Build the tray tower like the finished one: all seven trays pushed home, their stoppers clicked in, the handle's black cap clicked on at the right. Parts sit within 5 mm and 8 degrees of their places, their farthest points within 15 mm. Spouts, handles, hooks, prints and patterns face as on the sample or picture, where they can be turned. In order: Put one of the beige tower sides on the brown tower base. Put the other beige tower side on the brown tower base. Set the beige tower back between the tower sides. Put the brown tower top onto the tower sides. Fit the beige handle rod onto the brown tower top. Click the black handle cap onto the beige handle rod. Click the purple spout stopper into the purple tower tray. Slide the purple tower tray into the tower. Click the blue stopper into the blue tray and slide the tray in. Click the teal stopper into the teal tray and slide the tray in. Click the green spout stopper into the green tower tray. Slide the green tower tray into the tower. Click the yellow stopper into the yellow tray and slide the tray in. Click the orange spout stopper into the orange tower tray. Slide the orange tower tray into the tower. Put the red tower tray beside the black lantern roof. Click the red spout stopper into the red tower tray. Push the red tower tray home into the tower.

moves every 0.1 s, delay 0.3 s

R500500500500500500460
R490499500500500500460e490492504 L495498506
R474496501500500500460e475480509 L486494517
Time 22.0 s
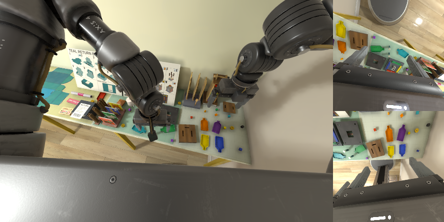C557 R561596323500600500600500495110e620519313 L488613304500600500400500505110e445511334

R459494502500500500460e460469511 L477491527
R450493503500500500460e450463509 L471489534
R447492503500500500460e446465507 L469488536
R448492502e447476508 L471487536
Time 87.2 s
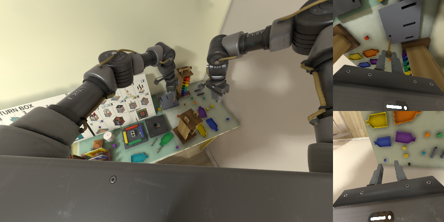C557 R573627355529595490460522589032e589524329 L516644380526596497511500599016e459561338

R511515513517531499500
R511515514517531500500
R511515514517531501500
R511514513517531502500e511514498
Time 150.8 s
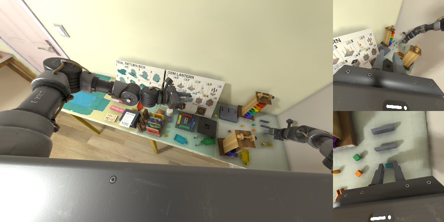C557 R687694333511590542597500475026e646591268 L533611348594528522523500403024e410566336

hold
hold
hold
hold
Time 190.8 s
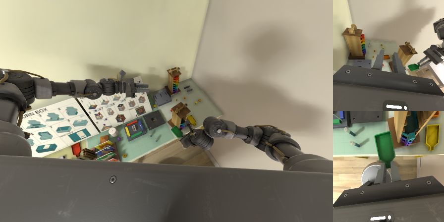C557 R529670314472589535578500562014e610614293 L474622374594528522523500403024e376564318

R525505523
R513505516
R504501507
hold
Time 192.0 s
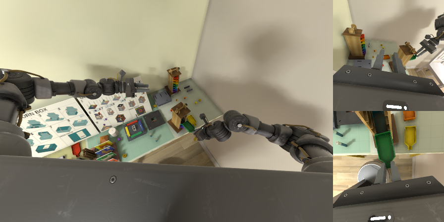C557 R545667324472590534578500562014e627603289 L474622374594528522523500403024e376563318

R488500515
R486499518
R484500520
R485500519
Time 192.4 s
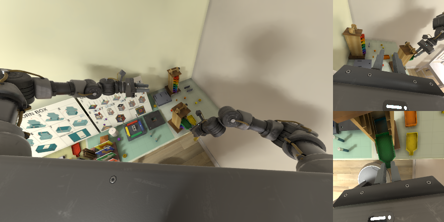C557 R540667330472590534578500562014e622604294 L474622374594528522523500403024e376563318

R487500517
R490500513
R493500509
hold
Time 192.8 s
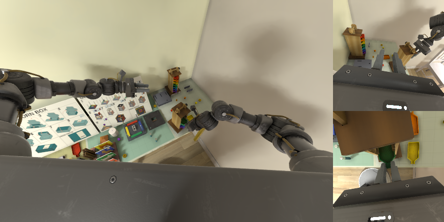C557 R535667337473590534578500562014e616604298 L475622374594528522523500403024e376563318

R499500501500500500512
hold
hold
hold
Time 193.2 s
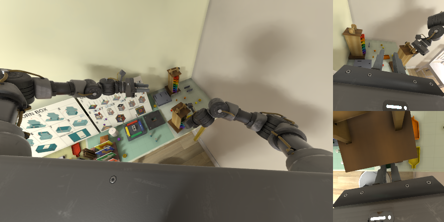C557 R532667340473590534578500562014e612604301 L475622374594528522523500403024e376563318

hold
hold
R508498491
R517498485
R528503497501501500500
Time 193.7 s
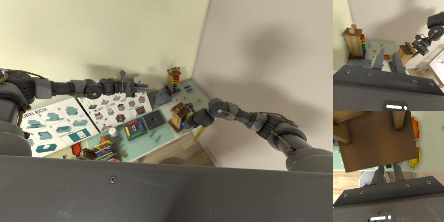C557 R532667340473590534578500562026e612604301 L475622374594528522523500403024e376563318

R536509516502504500500
R540513530502506501500
R540514537502507501500e518492488
R539515540503507501500e512493493
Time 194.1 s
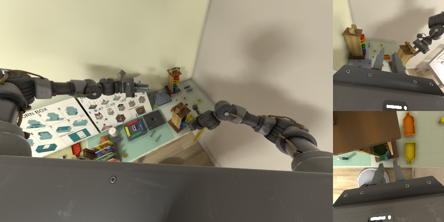C557 R541668339473590535579500561026e619604297 L475622374594528522523500403024e376563318

R535514542503508501500
R529515545503509502500
R522515550504509502500
R513515553504509501500
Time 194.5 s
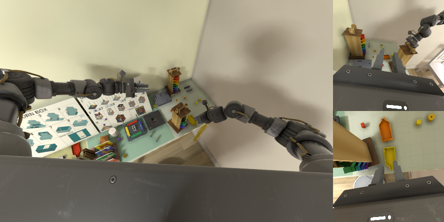C557 R559675356476588541586499551026e626601291 L475622374594528522523500403024e376564318

R506514555503508501500
R501514555503507502500
R500513555503507502500e460501530
R499512549503506501500e458498530
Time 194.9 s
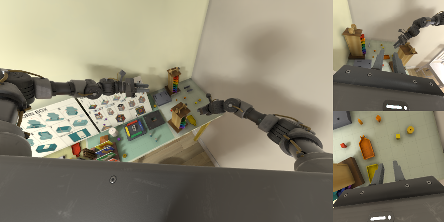C557 R566681379480585548591499540026e618603298 L474622374593528522523500403024e376563318

R499509540502504501500
R499506522501503500500
R498501508
hold
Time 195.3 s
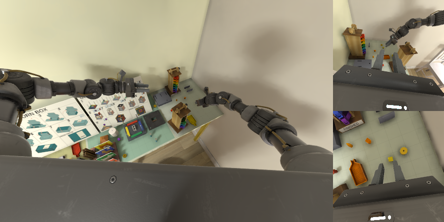C557 R566686397481583552594500533026e605603307 L475622374594528522523500403024e376563318

hold
hold
hold
R500510500500499500500
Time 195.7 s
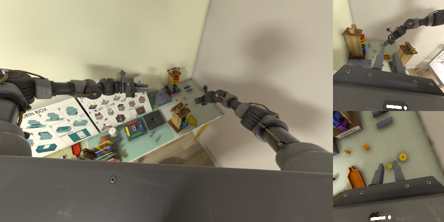C557 R566687401483583553595500532026e598603311 L475622374594528522523500403024e376564318

R500518501500498500500
R499519500500498500500
R500513500
R500507499
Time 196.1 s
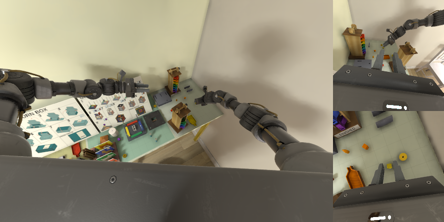C557 R566690401482583553595500533026e597603311 L475622374594528522523500403024e376563318

R500502500
hold
hold
R500499500500500500474
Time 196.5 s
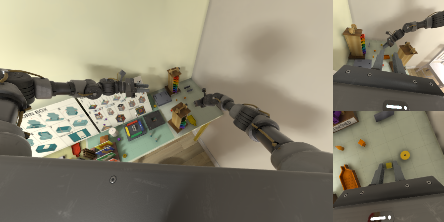C557 R566694401481583553594500534026e592605312 L475622374594528522523500403024e376564318

hold
hold
hold
hold
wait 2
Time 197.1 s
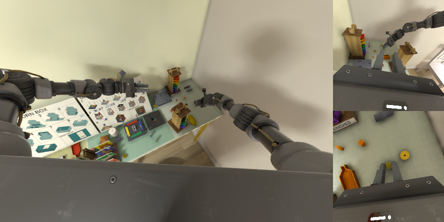C557 R566694401481583553594500534014e592605312 L475622374594528522523500403024e376563318

hold
R499491496
R498481489
R496481473500498501500
R494485458500496501500
R493490449500496500500e542504469
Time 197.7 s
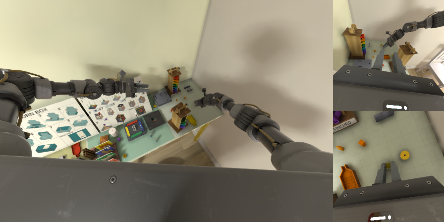C557 R566693401482583553594500534014e594605311 L475622374594528522523500403024e376564318

R492493448500496500500e536502470
R491498447500495501500e530503471
R490501448500495501500
R491505448500495500500
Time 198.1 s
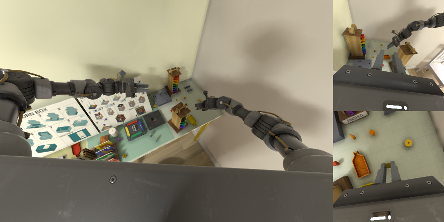C557 R563686383479583552593499538014e615606297 L474622374594528522523500403024e376564318

R492508449500495500500
R493508455
R494507465500498500500
R496505480
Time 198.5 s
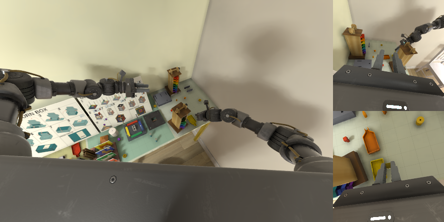C557 R560686363476583551590500543014e623608287 L475622374594528522523500403024e376564318

R499502493
R500500500
hold
hold
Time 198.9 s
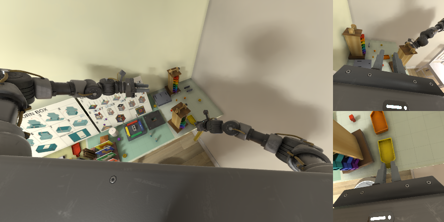C557 R557689348474583550589499546014e627610279 L474622374594528522523500403024e376564318

hold
R500501501
R500503503
R500504503
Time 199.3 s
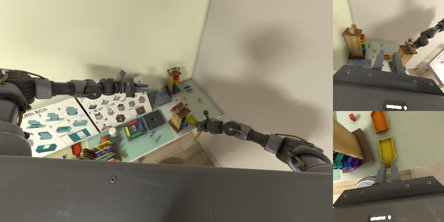C557 R557689348474583550589500546014e627610279 L475622374594528522523500403024e376564318

R500505501
R500507499
R499507499
R499505500
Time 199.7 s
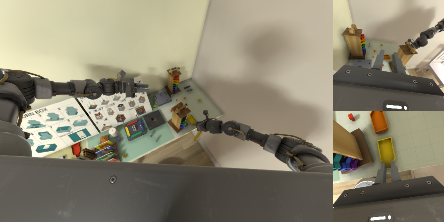C557 R557690349474583550589500546014e626611279 L475622374594528522523500403024e376564318

R500505499499499500500
hold
hold
R499499499e501497504
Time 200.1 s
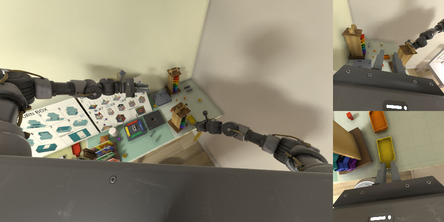C557 R557692350474582551589499546014e625612279 L475622374594528522523500403024e376564318

R499494499
R500492501
hold
hold
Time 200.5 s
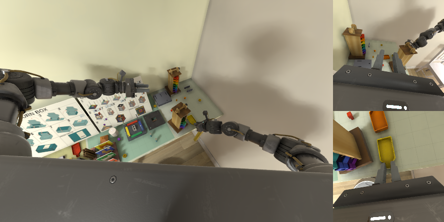C557 R557691349474583550588500547014e626611279 L475622374594528522523500403024e376564318

hold
R500502499500501500500
R499505499500502500500
R499507500
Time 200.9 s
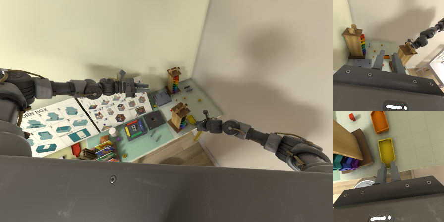C557 R557689349474583549588500547014e627610280 L475622374594528522523500403024e376563318

R500508500
R500506500
hold
R500500500
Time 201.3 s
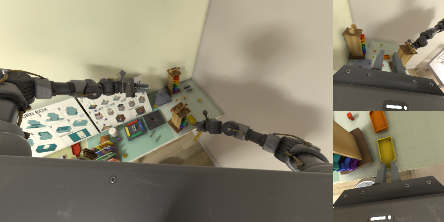C557 R557691349475583550589500545014e626611279 L474622374594528522523500403024e376563318

hold
hold
R500503500
R500505500
R500507500
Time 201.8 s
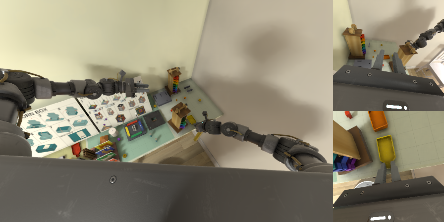C557 R557693349475583550589500545014e625612279 L475622374594528522523500403024e376563318

R500509499
R500512499
R500514499
R500515499
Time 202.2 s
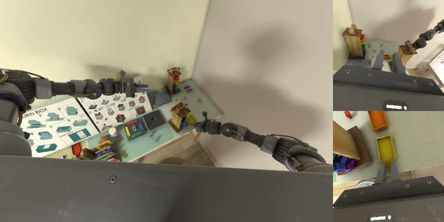C557 R557693350475582551589500545014e625612280 L475622374594528522523500403024e376564318

hold
hold
R500503499
R500492498
R502478492498498500500
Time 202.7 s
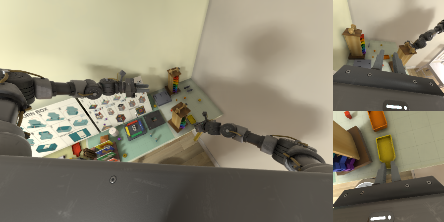C557 R557694350475582552589499545014e625613280 L475621375594527522523500403024e377564319

R504467482500497500500
R506464470500496500500e527478489
R506466463500494501500
R506466462500493501500
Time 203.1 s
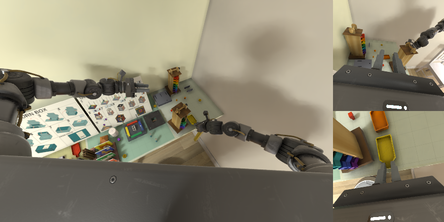C557 R558688346474583549588500547014e627610278 L475622374594528522523499403024e376563317

R501466463500492500500
R488466467500492500500
R475468474500493500500
R468475484500494500500
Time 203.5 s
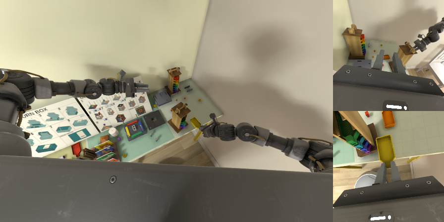C557 R560673332470583547584500554014e638601272 L474621374594528522523500403024e376563318

R469484494500496500500
R480492499
R493497501
R499499500
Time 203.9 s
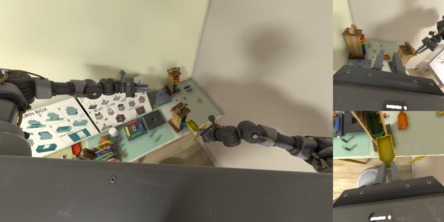C557 R550661322465583545579500562014e640598274 L475621374594528522523500403024e376563318

R500500499
hold
hold
hold
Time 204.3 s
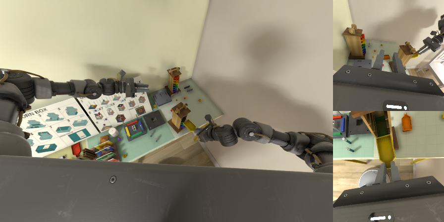C557 R547660322465583544578500562014e636599279 L474622374594528522523500403024e376563318

hold
hold
R496499505
R492499510
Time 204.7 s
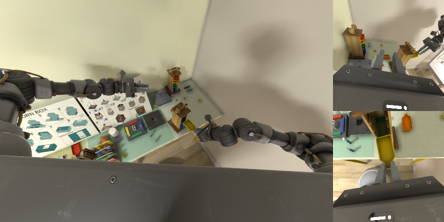C557 R547660322465583544578500562014e636600279 L475622374594528522523500403024e376563318

R490499512
R490500512
R489500513e489498518
R488500514e487499519
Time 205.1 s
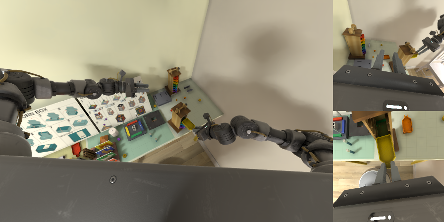C557 R544660325465583544578500562014e633600283 L474622374594528522523500403024e376563318

R486500518
R484500521
R484500520
R486500517
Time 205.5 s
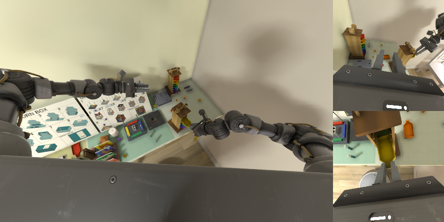C557 R540660331465583544578500562014e630600288 L474622374594528522523500403024e376563318

R490501512
R494500508500500500500
R497500504
R499500502500500500512
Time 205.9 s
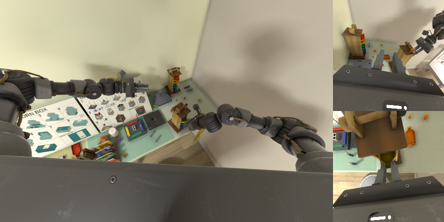C557 R533660338465583544578500562014e623601295 L475622374594528522523500403024e376563318

hold
hold
hold
hold
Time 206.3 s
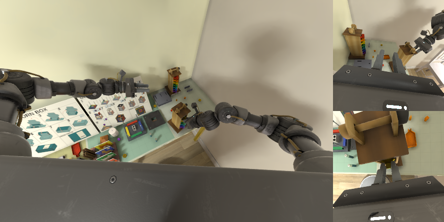C557 R532660340465583544578500562023e620601297 L474622374594528522523500403024e376563318

hold
R507499491
R516498485
R527502496
R535508513
R540513526
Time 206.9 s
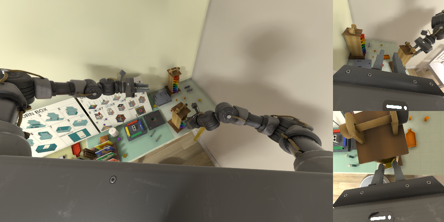C557 R533660339465583544578500562026e621601296 L475622374594528522523500403024e376563318

R540514534
R539515537
R539514536e507490500
R539514535
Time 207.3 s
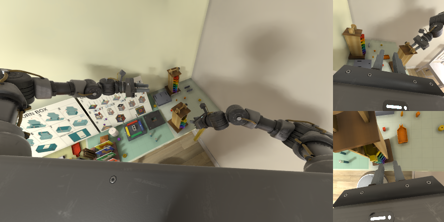C557 R546663343465583544578500562026e630598289 L474621374594528522523500403024e376563318

R539514535
R540515536
R538514535
R534512532
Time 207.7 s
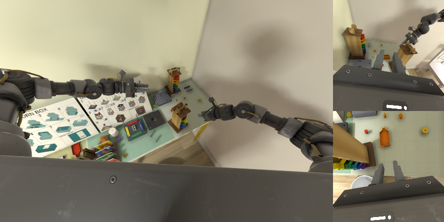C557 R563669358465583544578500563026e634595288 L475622374594528522523500403024e376563318

R527510525
R516506514
hold
hold
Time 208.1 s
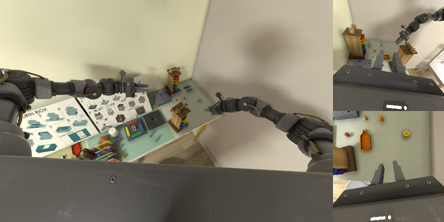C557 R579675373465583544578500563026e631594292 L474622374594528522523500403024e376563318

hold
hold
B501500501
B507500510
